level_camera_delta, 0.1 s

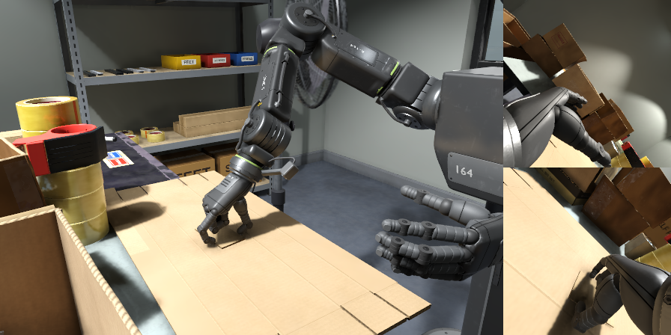R -51 345 607, 0 100 0, -83 0 -55, 29, tips 13 11 91, 13 68 92, 5 38 53, -8 35 47, -18 35 43. L 154 178 369, -86 -17 49, 50 -4 86, 81, tips 13 10 103, 18 -89 104, 3 -90 105, -11 -90 102, -24 -88 86. Camera 1114, -1 33 95, 100 2 0

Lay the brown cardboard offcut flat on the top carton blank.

R499500500500500500504t500496502i500504502m500500500r500499501l500500500 L500500500500500500500
